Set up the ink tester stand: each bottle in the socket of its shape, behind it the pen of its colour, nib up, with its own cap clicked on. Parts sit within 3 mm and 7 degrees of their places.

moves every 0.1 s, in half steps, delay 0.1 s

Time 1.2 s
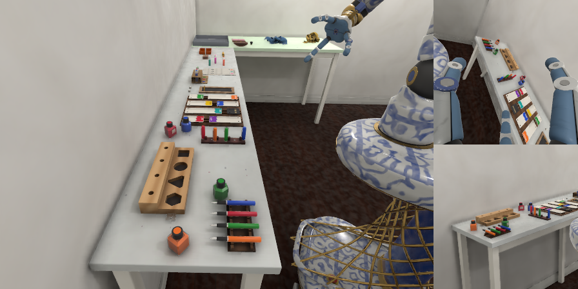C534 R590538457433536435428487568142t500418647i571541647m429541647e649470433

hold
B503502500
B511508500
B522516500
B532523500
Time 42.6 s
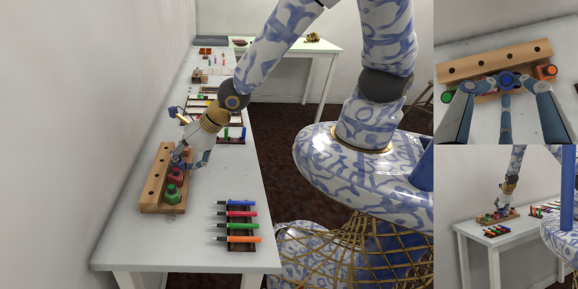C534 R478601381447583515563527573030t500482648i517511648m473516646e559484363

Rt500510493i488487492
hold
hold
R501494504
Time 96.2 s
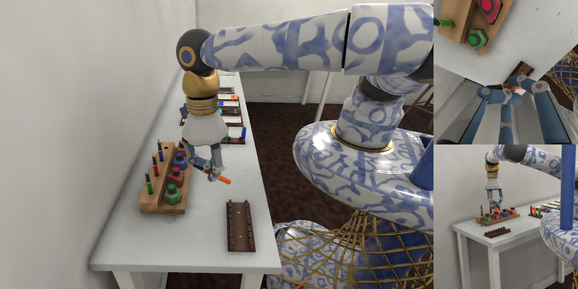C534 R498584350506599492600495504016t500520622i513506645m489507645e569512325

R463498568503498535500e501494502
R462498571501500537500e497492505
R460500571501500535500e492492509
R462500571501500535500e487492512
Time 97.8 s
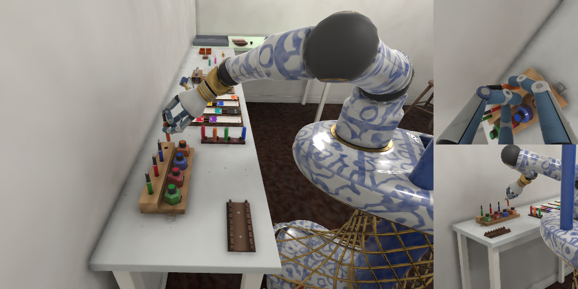C534 R463587404421561491560580506016t500520622i513506645m489507645e545520341

R501518502499500503500
hold
hold
hold
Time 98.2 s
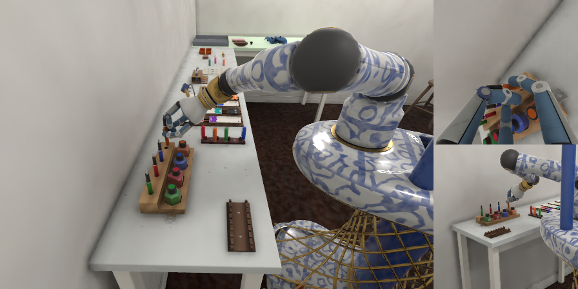C534 R462591405419558491557582506016t500520622i513506645m489507645e543524342

R500496492498500501500
R498492486496502501500
R496490487
R496492489499502503500
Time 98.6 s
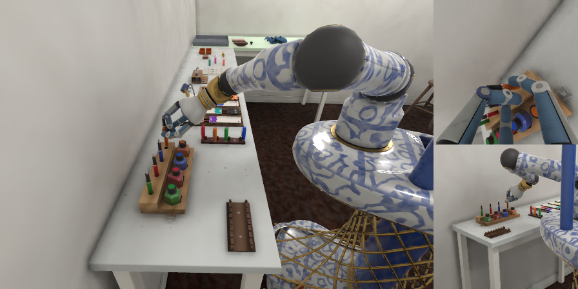C534 R462590403419557490557582504016t500520622i513506645m489507645e543523342

R498494492499502503500
hold
hold
hold
R501506502497500499500
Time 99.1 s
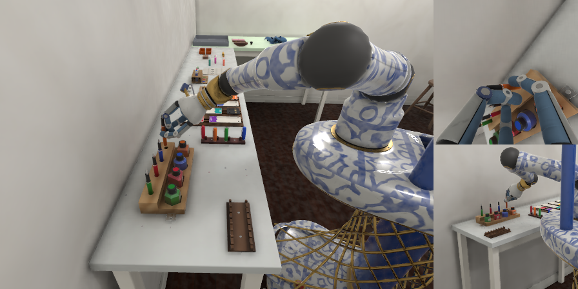C534 R461589402418556491556583503016t500520622i513506645m489507645e545522341

R499514504
R499516503
R500512500e497514497
R502508499
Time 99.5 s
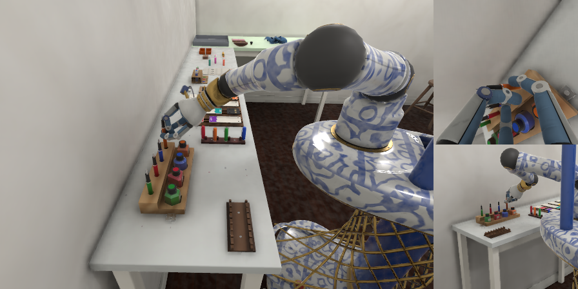C534 R461591403418557490557582502016t500520622i513506645m489507645e544523342

R501508502
R501506502500502500500
hold
hold
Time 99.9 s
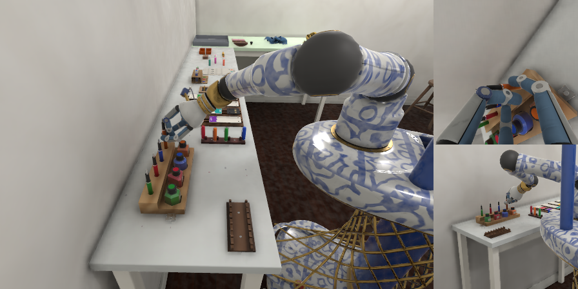C534 R461593403418557490557582502016t500520622i513506645m489507645e543525341

R500504500
R500510500
R500518500
R500524500
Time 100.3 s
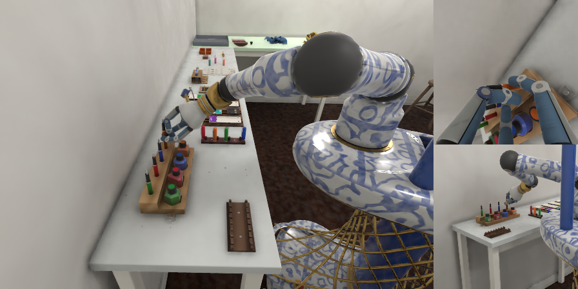C534 R461594403418557491557582502016t500520622i513506645m489507645e543525341

R500524500
R500518500
R502516499e497516499
R502514499e497516499
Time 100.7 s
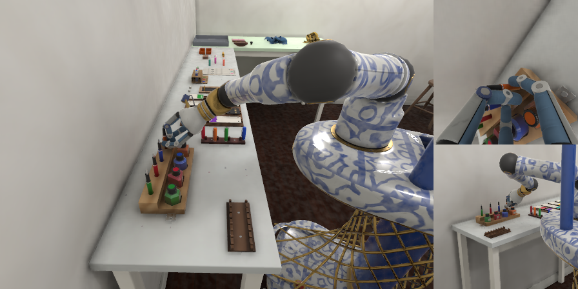C534 R461599403418557491557582502016t500520622i513506645m489507645e542528342

hold
hold
hold
hold
Ri507504499m493504499
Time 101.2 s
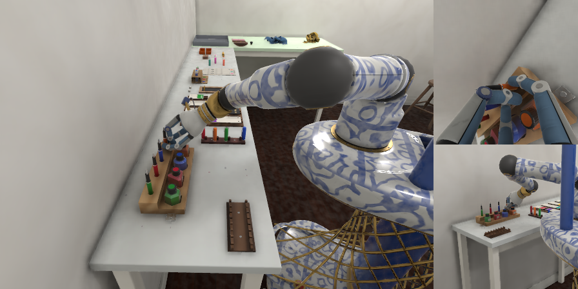C534 R461600402418557491557582502015t500520621i513506645m489506645e542530341

hold
Ri507504499m493505499
Rt500500499i505504501m493504501
Ri501502502m497502502
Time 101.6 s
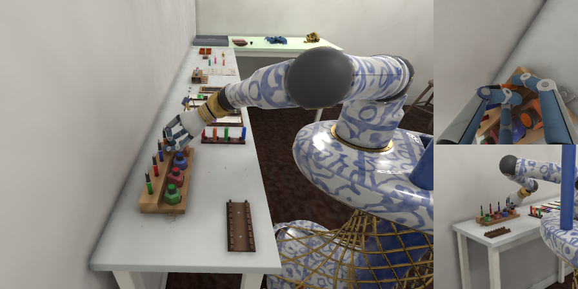C534 R461600402418557491557582502025t500520622i519510644m483510644e542530341

Ri499500502m499500502
Rm501499502
Rt500500501
hold
Rm501499500
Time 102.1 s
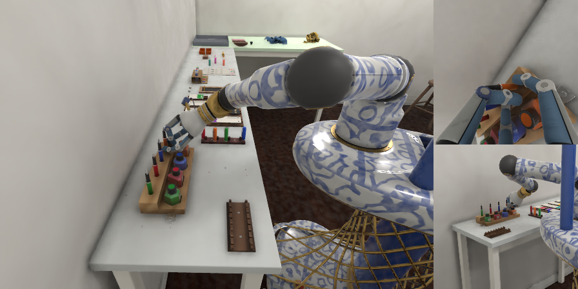C534 R461600402418557491557582502027t500520621i519510646m481511647e542530341

hold
hold
R504482501t500482516i496498501m504498500
R511466503t500462524i500501501m500501500
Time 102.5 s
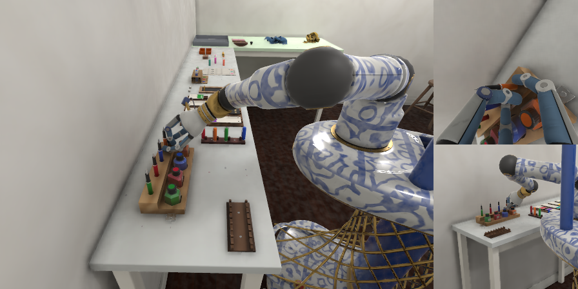C534 R461600402418557491557582502026t500520622i519510646m482510647e542530341

R532460507503496495500i500501500m499501500e511466501
R548464514505492490500t500472512m498501500e509470501
R552474519509486481500t500479507e502476508
R551484522511480474500t500492502
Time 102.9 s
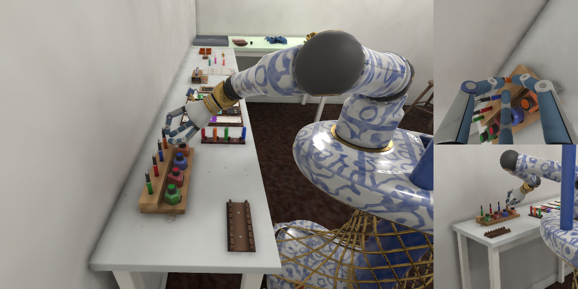C534 R468593404420559490559580505022t500485645i518511647m482511647e544524341

R547492523512478471500t500499500
R546494525514478470500
R548496527513478469500t500502500e488496516
R548496527513478469500e488502516
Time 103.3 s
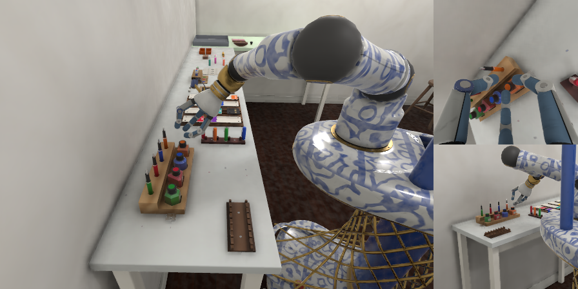C534 R478592409434574486571567521027t500478646i518511646m482511647e542520344

R546498527513478469500e488504514
R546498525514478470500e490504514
R546498525514478470500e489506512
R546498525514478470500e488512510
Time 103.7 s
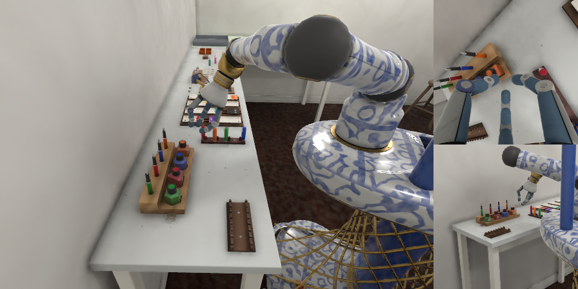C534 R489592414454588485579548538027t500479647i518511646m482511647e540520347

R546498525513478469500
R548498525513478469500
R546500525514478470500
R545502524514478470500
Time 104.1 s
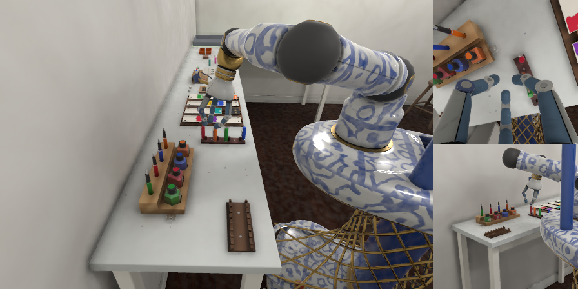C534 R499592420476596489580526555027t500479647i518511646m482511647e538522349

R545506524514480470500
R545512524512482473500e492528500
R533520517507488483500e493528498
R516524510504496492500
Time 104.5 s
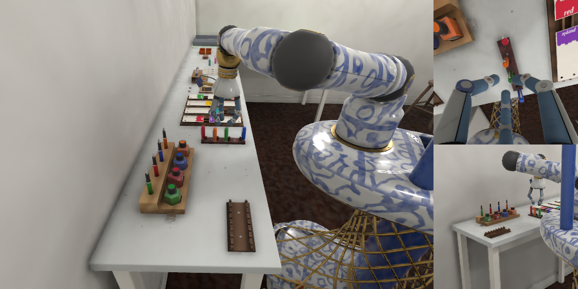C534 R509593425497600497574505568027t500479647i518511646m482511647e536526350

R505516503
R503506501
hold
hold
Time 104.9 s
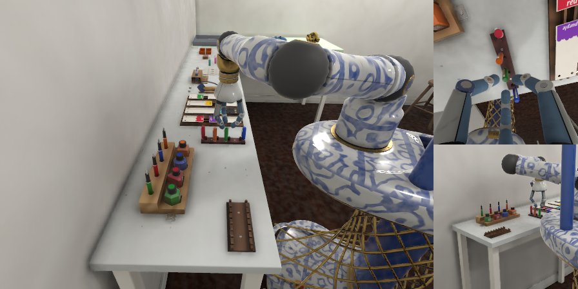C534 R511597426500600499572501569027t500479647i518511646m482511647e536529350

R499516498
R499530498499500503500
R499532498
R500522500
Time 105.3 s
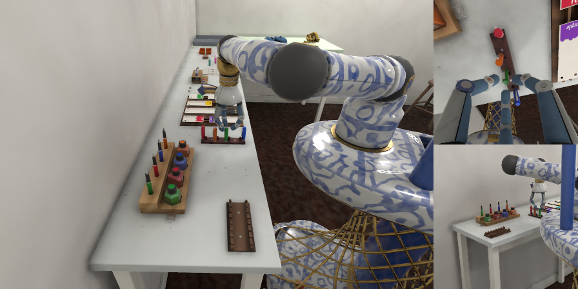C534 R511600426499600498572502569027t500479647i518511646m482511647e536530350

R500512500
R500504500
hold
hold
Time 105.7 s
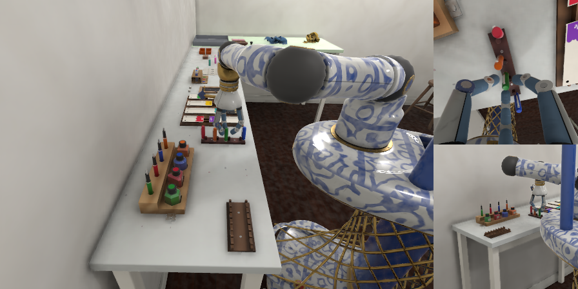C534 R511603426499600498572502569027t500479647i518511646m482511647e535531350

Rt500505500i496497500m505497500
hold
Rt500506500
Rt500506500i496498500m505497500
Rt500505500i496498500m505497500
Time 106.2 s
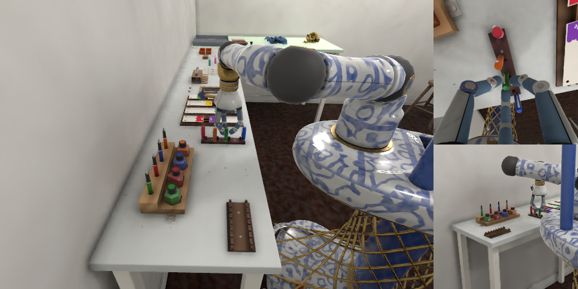C534 R511603426499600498572502569017t500484647i515508647m486508647e535531350

Rt500506500i496498500m505497500
Rt500506500i495497500m505497500
Rt500506497i493496496m507496496
Rt500510493i486492491m514492490
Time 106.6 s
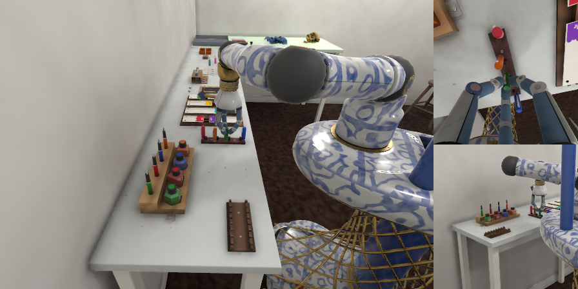C534 R511603426499600498572502569010t500489648i512507648m489507648e535531350

Rt500515490i480489486m520488485
Ri481489487
Rt500514492i482490488m518490488
hold
hold
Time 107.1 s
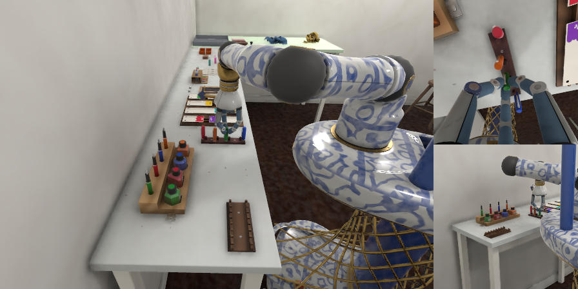C534 R511603426499600498572502569007t500489646i511506646m490505646e535531350

R500482500e501498497
R499462498e505486496
R496438493500504500500e510474493
R489420487500510500500e515466489
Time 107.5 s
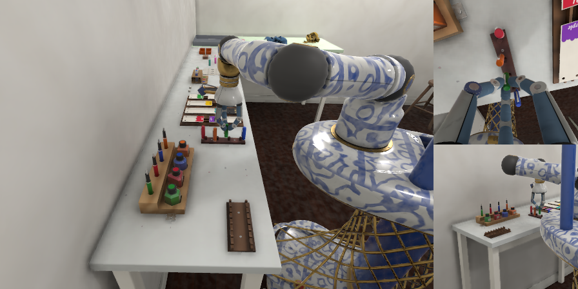C534 R511598425499600498573502569007t500489646i511507646m490505646e536530350

R475420466502516499500e522470478
R459430444500520500500e526480471
R445448425499522498500e527490466
R440466416499522498500e527500464
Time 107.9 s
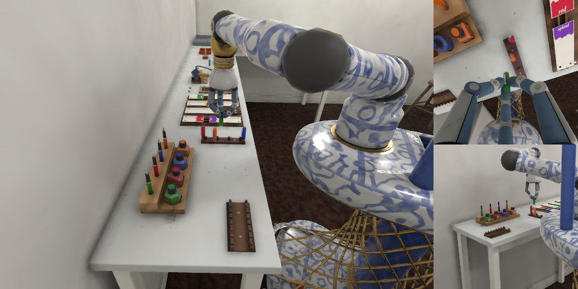C534 R505582417499600499580502559007t500489646i511507646m490505646e540524345

R436478411500522500500e523508467
R438482410499520503500e519510473
R438482410498520501500e515506481
R439482412498520501500e510504486
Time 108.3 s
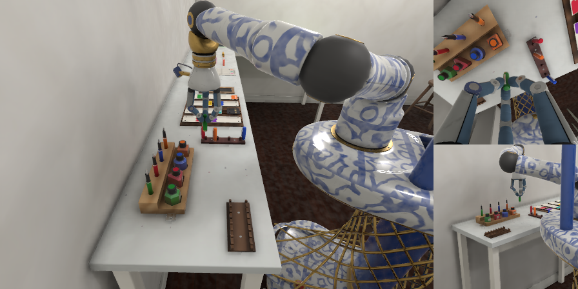C534 R493577399500600500588500547007t500489646i511507646m490505646e545526339

R439482412498522501500e506504492
R439482412498522501500
R439484412498522501500e504480505
R436482409499522503500
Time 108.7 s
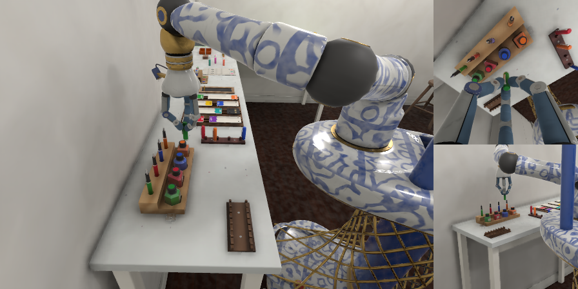C534 R480573380501600500595499532007t500489646i511507646m490505646e547526337

R436482411499520503500
R436484411498520501500
R444490423498518501500
R455498437496516501500
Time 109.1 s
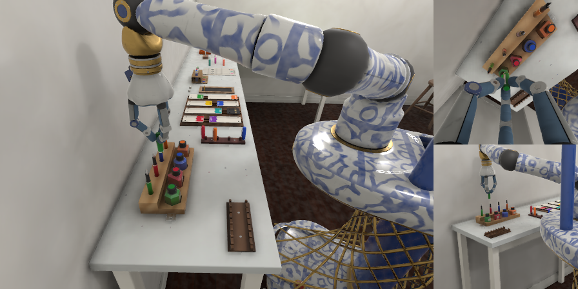C534 R468570362502600501598498518007t500489646i511507646m490505646e544524340

R470510459
R486518481e492518502
R494514495499500503500e498516494
Re501506496
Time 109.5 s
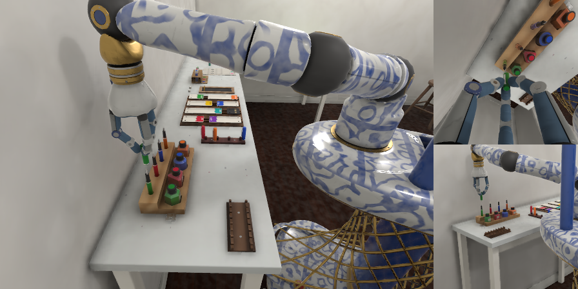C534 R463572354501600500599499513007t500489646i511507646m490506646e541525344

hold
hold
R498508501
R496516499
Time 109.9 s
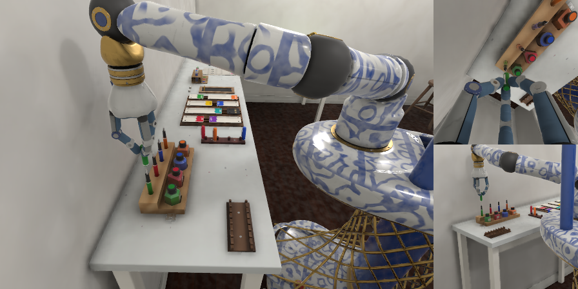C534 R463572354501600500599499513007t500489646i511507646m490506646e541526344

R496524499
R498524501
R503520501
R502516499
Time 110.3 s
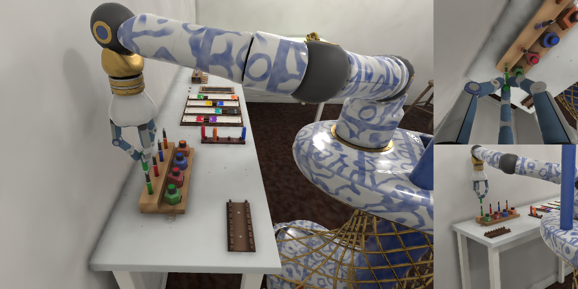C534 R462577354501600500599499513007t500489646i511507646m490506646e541528343

R500514500i482489488m518491489
R500516500
R500520500
R502522499
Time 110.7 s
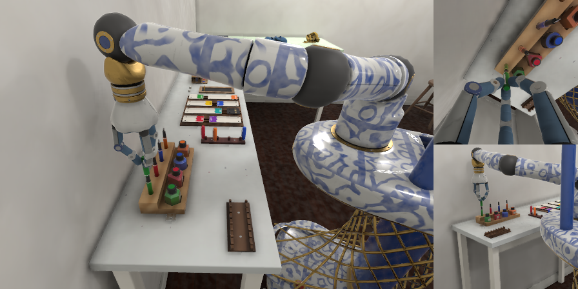C534 R462580354501600500599499513007t500489646i511506646m491506646e541529342

R500518500
R500510500
R501508502
R501510502
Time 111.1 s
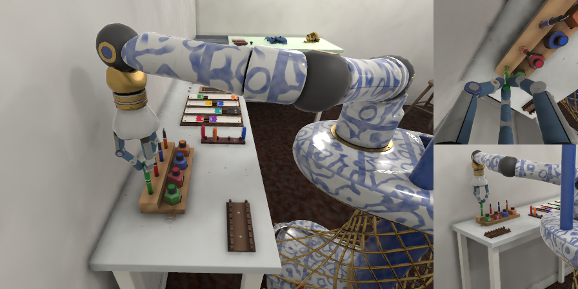C534 R462584354501600500599499513007t500489646i511506646m491506646e541531342

R500514500
R500516500
R500514500
R500512500
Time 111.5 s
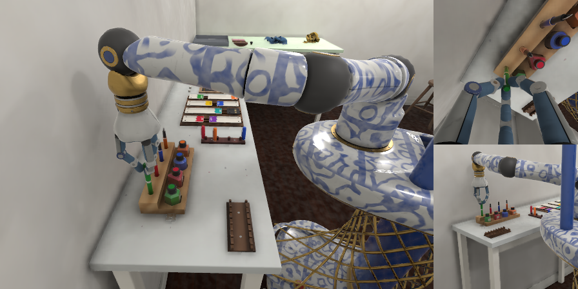C534 R462585354500600500599500513007t500490646i511506646m491506646e541532341

R500504500
R500494500
R498490501
R500488500
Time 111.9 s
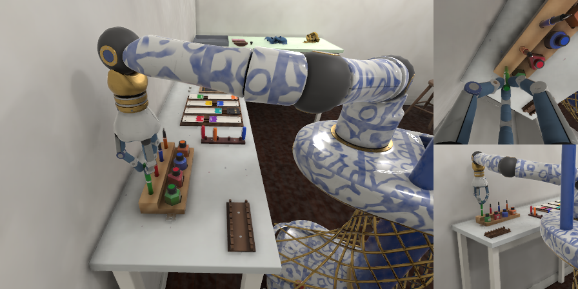C534 R462585354501600500599499513007t500490646i511506646m491506646e541531341

R500490500
Re498506501
hold
hold
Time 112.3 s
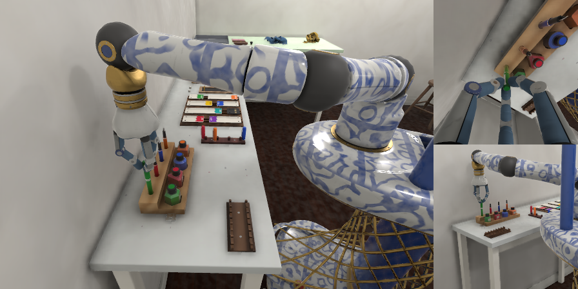C534 R462583354501600500599499513007t500490646i511506646m491506646e541531342

Rt500513493
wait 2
R500510500
R502516499
R502514499
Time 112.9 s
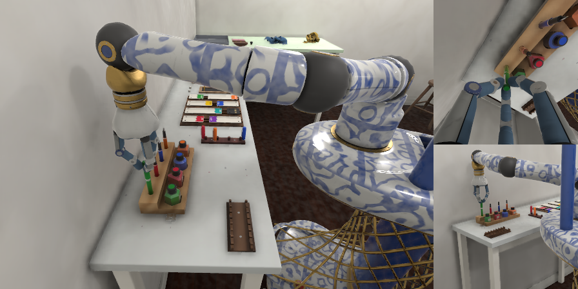C534 R462584354501600500599499513007t500490646i511506646m491506646e541532342

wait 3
Rt500507497i490494495m509495495
Rt500501500i499500500m501500500
Rt500499500i501500500m499500500
Rt500498500i501501500m499501500
Rt500498499i501501499m498501499
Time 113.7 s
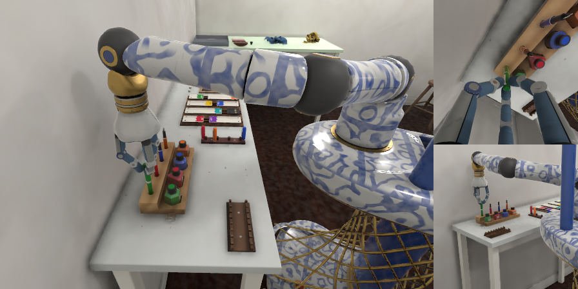C534 R462585354500600500599500513010t500488646i513507647m490507647e541532341

Rt500497500i502501500m498501500
Rt500491500i507504500m492504500
hold
Ri504502500
